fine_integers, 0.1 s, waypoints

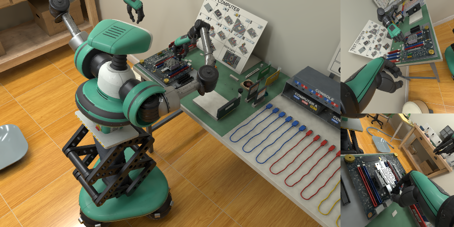R 522 61 915, 0 0 -100, -54 84 0, 7, tips 15 33 124, 15 67 125, 7 44 74, -10 40 65, -21 39 59. L 455 365 1024, 1 0 -100, -49 87 -1, 13, tips 15 -33 125, 24 -61 126, 7 -61 126, -10 -41 66, -21 -39 59. Base. Camera -416 -951 1964, 44 51 -74, 76 -65 -1
52155,6130,91466,8796,-30159,36,735,1494,3315,12358,1543,6704,12520,657,4395,7356,-973,4013,6527,-2130,3916,5881,45533,36536,102400,-7944,30301,-59,1312,1537,-3262,12474,2402,-6086,12610,673,-6062,12554,-971,-4065,6602,-2135,-3947,5948,0,0,0

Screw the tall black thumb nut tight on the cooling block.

52123,5898,91632,-1883,-31387,-106,0,1640,4585,11960,1825,4961,12016,660,4398,6941,-970,4010,6101,-2045,3904,5466,45505,36485,102442,-8114,30203,-97,1373,1542,-3225,12474,2400,-6080,12606,678,-5986,12555,-972,-4064,6612,-2094,-3951,5923,-1,10,5
